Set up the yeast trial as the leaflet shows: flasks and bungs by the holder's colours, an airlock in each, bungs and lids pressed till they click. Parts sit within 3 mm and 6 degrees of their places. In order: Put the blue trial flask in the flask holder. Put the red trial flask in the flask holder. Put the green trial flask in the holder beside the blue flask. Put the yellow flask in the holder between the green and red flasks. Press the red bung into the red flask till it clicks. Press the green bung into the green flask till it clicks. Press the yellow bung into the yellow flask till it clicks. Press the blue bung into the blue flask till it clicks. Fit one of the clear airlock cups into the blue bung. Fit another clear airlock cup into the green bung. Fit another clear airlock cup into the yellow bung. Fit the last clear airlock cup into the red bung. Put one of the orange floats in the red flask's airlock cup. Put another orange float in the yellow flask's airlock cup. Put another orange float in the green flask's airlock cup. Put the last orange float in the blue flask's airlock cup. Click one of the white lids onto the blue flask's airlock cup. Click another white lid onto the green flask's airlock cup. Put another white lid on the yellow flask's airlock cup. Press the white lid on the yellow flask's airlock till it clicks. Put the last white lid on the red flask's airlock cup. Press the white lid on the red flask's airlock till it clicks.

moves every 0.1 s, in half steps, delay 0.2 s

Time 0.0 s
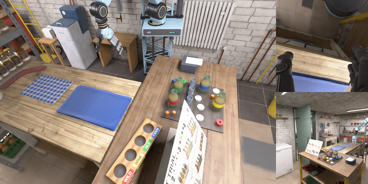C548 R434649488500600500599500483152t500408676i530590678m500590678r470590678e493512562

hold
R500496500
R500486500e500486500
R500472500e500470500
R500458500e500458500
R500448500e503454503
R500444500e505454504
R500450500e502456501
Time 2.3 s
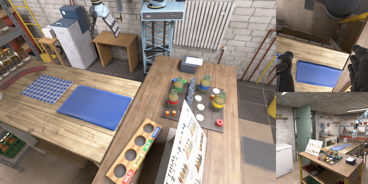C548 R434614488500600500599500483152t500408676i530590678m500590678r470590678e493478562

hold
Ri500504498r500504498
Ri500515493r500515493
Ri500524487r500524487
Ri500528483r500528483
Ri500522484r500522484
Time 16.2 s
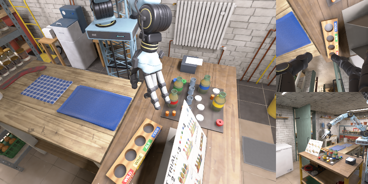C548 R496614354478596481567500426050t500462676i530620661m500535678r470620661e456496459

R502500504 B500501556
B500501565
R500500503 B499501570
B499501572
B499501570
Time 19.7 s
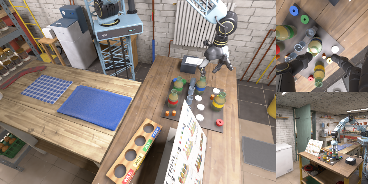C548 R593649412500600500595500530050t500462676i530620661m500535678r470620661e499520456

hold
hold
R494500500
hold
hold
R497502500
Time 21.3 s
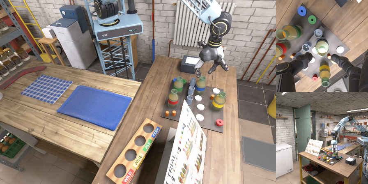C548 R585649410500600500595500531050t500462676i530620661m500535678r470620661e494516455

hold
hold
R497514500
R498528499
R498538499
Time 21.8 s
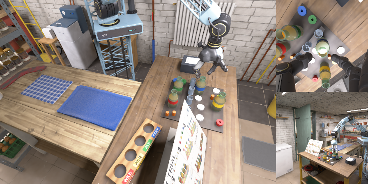C548 R585650410500600500595500531050t500462676i530620661m500535678r470620661e494517454

R497538500
R497534500
R497528500
R497518500
hold
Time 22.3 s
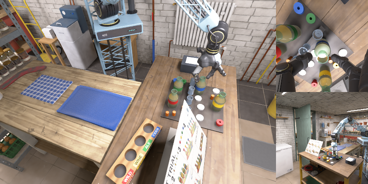C548 R585659410500600500595500531050t500462676i530620661m500535678r470620661e497522452

hold
Rt500502500m500498500
Rt500505500m500495500
Rt500508500m500491500
Rt500511500m500489500
Rt500511500m500490500
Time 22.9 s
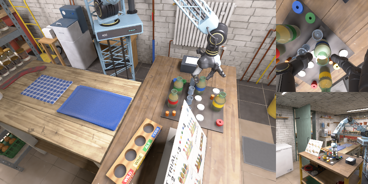C548 R585660410500600500595500531045t500464676i530620661m500532678r470620661e497522452

Rt500504499i500504496m500494498r500504496
Rt500507497i500501499m500486494r500501499
Rt500513494i500497502m500475489r500497502
Rt500516494i500494504m500475489r500494504
Rt500518494i500494504m500473490r500494504
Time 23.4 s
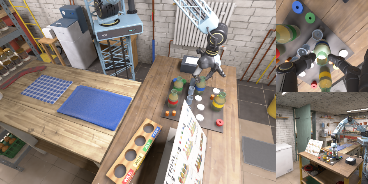C548 R585660410500600500595500531029t500472675i530618663m500524677r470618663e497522452

Ri500497502m500474490r500497502
Ri500499500r500499500
hold
hold
hold
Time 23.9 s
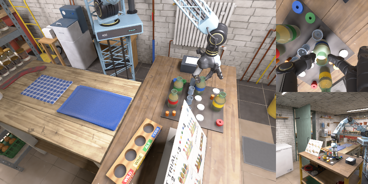C548 R585660410500600500595500531027t500473675i530604672m500523677r470604672e497522452

hold
R499498502
hold
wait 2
R496478499
R496456499
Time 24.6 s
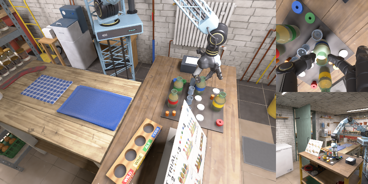C548 R585660410500600500595500531027t500473675i530602674m500523677r470602674e497522452

R490426494
R479408487
R465400473
R450406463
R436418452
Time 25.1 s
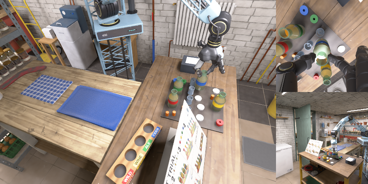C548 R582641407500600499595500531027t500473675i530602674m500524677r470602674e490513456

R424430447
R414444444
R408456442
R406466440
R403474440
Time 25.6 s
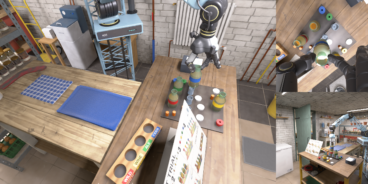C548 R563624393500600500595500531027t500473675i530602674m500524677r470602674e475504455

R401484443
R400492445
R402498445
R404504446
R407514446
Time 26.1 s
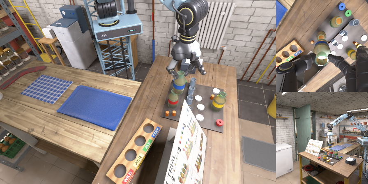C548 R537621377500600500595500531027t500473675i530602674m500524677r470602674e461501453

R413522448
R420530449
R425536449
R422548438
R421558432
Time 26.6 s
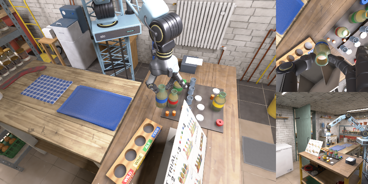C548 R515628362500600500595500531027t500473675i530602674m500524677r470602674e453504446

R433564434
R448564444
R470550464
R484536481
R492518493
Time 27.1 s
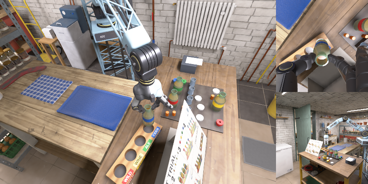C548 R500644346500600501595500531027t500473675i530602674m500524677r470602674e448516435

hold
hold
hold
hold
hold
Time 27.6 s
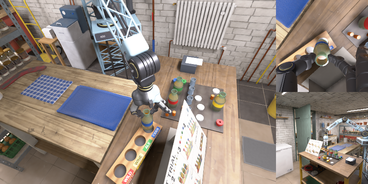C548 R499646344500600500595500531027t500473675i530602674m500524677r470602674e448518434

hold
R499500504
hold
R499498504
hold
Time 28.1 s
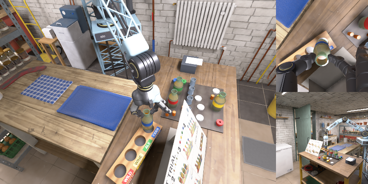C548 R499647345500600500595500531027t500473675i530602674m500524677r470602674e448518434

hold
R500512503501500498500
R503524503
R503530503
R502522504498500499500
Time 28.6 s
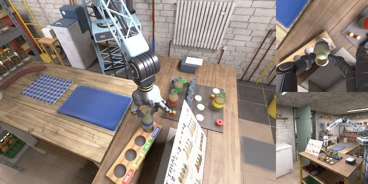C548 R500649345500600501595500531027t500473675i530602674m500524677r470602674e448519433

R499518504
R497518503
R499522502
R497526503
R497526503
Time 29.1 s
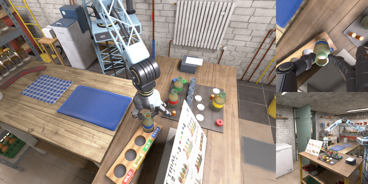C548 R500655345501600500595499531027t500473675i530602674m500524677r470602674e449522431

R497522503
R499512502
hold
hold
R497500503t500513496i500505497m500480493r500505497
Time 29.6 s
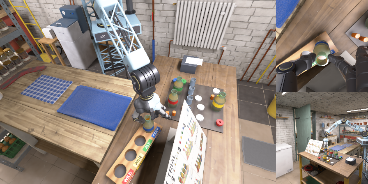C548 R500660345501600500595499531027t500473675i530602674m500524677r470602674e449525430

Rt500504499i500502499m500493498r500502499
Rt500499500i500501500m500501500r500501500
Ri500499501r500499501
Rt500499500
Rt500499500m500500499
Rt500496500i500504498m500503500r500504498
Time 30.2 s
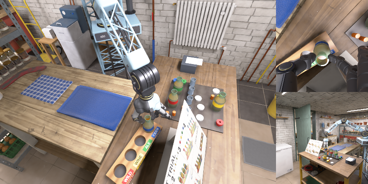C548 R500660345501600500595499531031t500472675i530603673m500526678r470603673e449525430

Rt500492500i500509494m500507500r500509494
Ri500515490m500508500r500515490
Rt500496500i500517487m500505500r500517487
R500500503i500514489r500514489
Rt500500501i500509492r500509492
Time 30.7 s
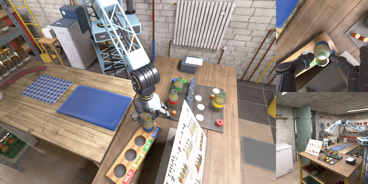C548 R500660345501600500595499531044t500465675i530612668m500533678r470612668e449525430

Ri500509492r500509492
Ri500505496r500505496
Ri500505496r500505496
R499498502t500498500i500504496m500502501r500504496
R499484502
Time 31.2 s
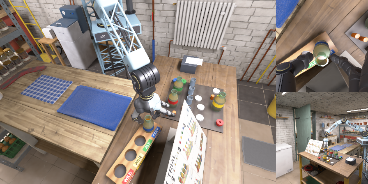C548 R500660345501600500595499531046t500464676i530622660m500534678r470622660e449525430

R499468504
R505456512498504499500i500504496m500501500r500504496
R515452526497510500500e505482512
R535456548496520499500
R551466570493530499500
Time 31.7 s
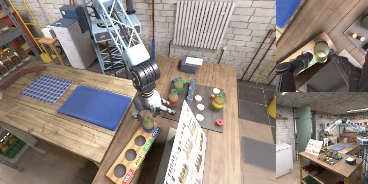C548 R501653346501600499596499529049t500463676i530621660m500535678r470621660e449519433

R559472582490534499500
R563476583490534499500
R565482580492534501500
R570488579492536501500
R575488575493536502500
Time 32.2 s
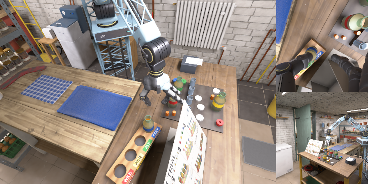C548 R515645364501600492600499502050t500462676i530621660m500536678r470621660e460504448

R575486573492534503500
R570484566492532503500
R563488562492528503500
R545496546495520503500
R525504529497512500500
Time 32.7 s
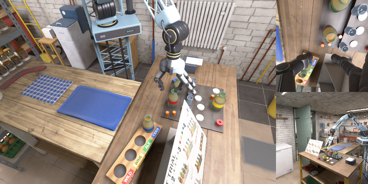C548 R534642382496599485596500471050t500462676i530621660m500536678r470621660e478498463

R506506511
R496504499500502500500
hold
R488502492
hold
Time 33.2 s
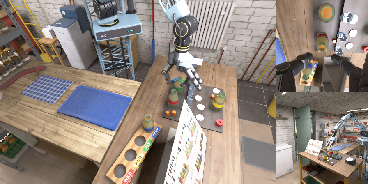C548 R540642388493598483593500464050t500462676i530621660m500536678r470621660e481499465

hold
R491502495
R494500498
R493500499
R494500500
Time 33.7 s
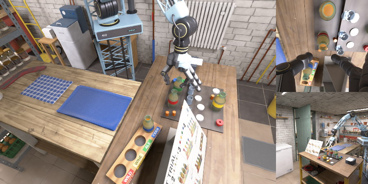C548 R539642387493598483593500464050t500462676i530621660m500536678r470621660e480499464

R497500503
hold
hold
hold
R506498508
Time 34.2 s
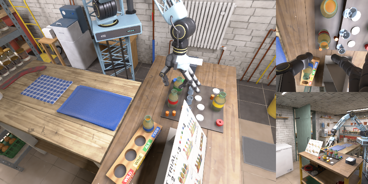C548 R537643385494598484593500464050t500462676i530621660m500536678r470621660e480499465

R508498509 B500500499
R506500508 B500500497
R500500506500498500500 B500500494
R500500503 B500500492
R502500504 B500500491
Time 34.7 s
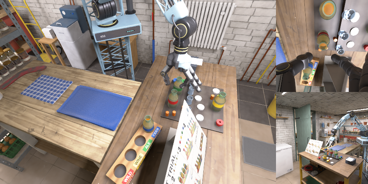C548 R538642386493598483593500463050t500462676i530621660m500536678r470621660e481499465

R505502507501498498500 B500500489
R511502509501496498500 B500500487
R514502512498496499500 B500500486
R519500514498494499500 B500500484
R523500517501494498500 B500500482
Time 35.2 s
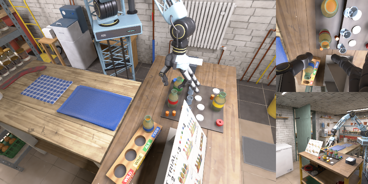C548 R536642385493598483593500462050t500462676i530621660m500536678r470621660e477499463

R527500518501494498500 B501500481
R532502525500494500500 B501500480
R542500531500492500500 B500500479
R545500534500492500500 B499500478
R550498537500492500500 B500500477
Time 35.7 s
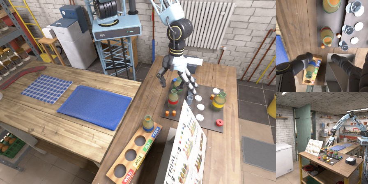C548 R532642382493598483592500461050t500462676i530621660m500536678r470621660e475499461

R552500537500492500500 B500500476
R552500537500490500500 B500500475
R550500537500490500500 B500500475
R552500537500490500500 B500500475
R552502534500490500500 B500500474
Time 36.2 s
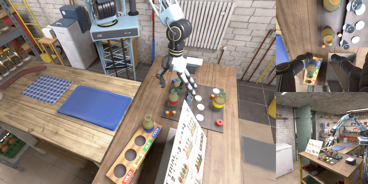C548 R532642382493598484592500460050t500462676i530621660m500536678r470621660e473499461

R549502535500490497500 B500500474
R545498534500490497500 B500500474
R550498537500490500500 B500500475
R558500540500490500500 B500500476
R558502540500490500500 B500500477
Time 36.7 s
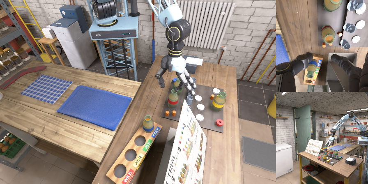C548 R531642382493598483592500460050t500462676i530621660m500536678r470621660e471500460

R554500539500490500500 B500500477
R548500536500490500500 B500500478
R546500532501492498500 B500500479
R549502532501492498500 B500500480
R546500532500492500500 B500500482
